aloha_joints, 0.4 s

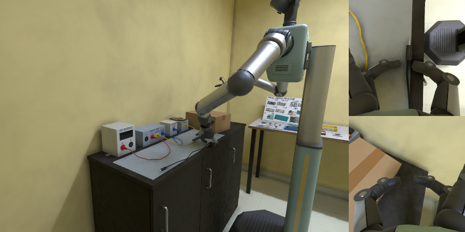R joints 2 40 -4 126 -43 -56 135, 588 -278 1138, 82 6 -57, 32 -87 37, 21, tips 0 -20 129, 23 102 129, 0 18 131, -23 103 129. L joints 12 59 -48 98 -45 -3 96, 391 231 865, 12 -56 -82, -99 3 -16, 19, tips 0 19 128, 23 -102 129, 0 -18 130, -23 -99 132. Torso joints 924. Base. Camera -95 1273 1270, 58 -79 -20, -81 -59 1
[0.217, 1.036, -0.843, 1.715, -0.792, -0.046, 1.673, 0.15, 0.000, 0.019, 0.128, 0.023, -0.102, 0.129, 0.000, -0.018, 0.130, -0.023, -0.099, 0.132, 0.040, 0.704, -0.063, 2.202, -0.750, -0.971, 2.358, 0.17, 0.000, -0.020, 0.129, 0.023, 0.102, 0.129, 0.000, 0.018, 0.131, -0.023, 0.103, 0.129, 0.924, 0.000, 0.000, 0.000]

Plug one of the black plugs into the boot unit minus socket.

[0.216, 1.032, -0.845, 1.709, -0.786, -0.047, 1.666, 0.08, 0.000, 0.015, 0.129, 0.023, -0.103, 0.129, 0.000, -0.013, 0.130, -0.023, -0.103, 0.129, 0.043, 0.703, -0.065, 2.200, -0.751, -0.972, 2.358, 0.17, 0.000, -0.020, 0.129, 0.023, 0.102, 0.130, 0.000, 0.018, 0.131, -0.023, 0.102, 0.129, 0.924, 0.000, 0.000, 0.000]
